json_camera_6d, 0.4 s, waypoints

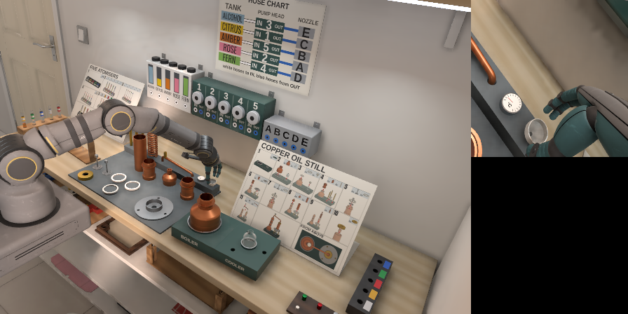R -90 81 1386, -9 87 49, 44 -41 80, 47, tips 13 10 105, 20 69 105, 6 69 105. Base. Camera 1590, 9 -87 -49
{"arm": {"position": [-0.090, 0.081, 1.386], "rotation": [-0.894, -0.289, 0.342, 0.438, -0.408, 0.801], "gripper": 0.047, "thumb": [0.013, 0.010, 0.105], "index": [0.020, 0.069, 0.105], "middle": [0.006, 0.069, 0.105]}, "base": [0.000, 0.000, 0.000]}

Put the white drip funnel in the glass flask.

{"arm": {"position": [-0.091, 0.093, 1.392], "rotation": [-0.897, -0.284, 0.340, 0.433, -0.404, 0.806], "gripper": 0.047, "thumb": [0.013, 0.010, 0.105], "index": [0.020, 0.069, 0.105], "middle": [0.006, 0.069, 0.105]}, "base": [0.000, 0.000, 0.000]}
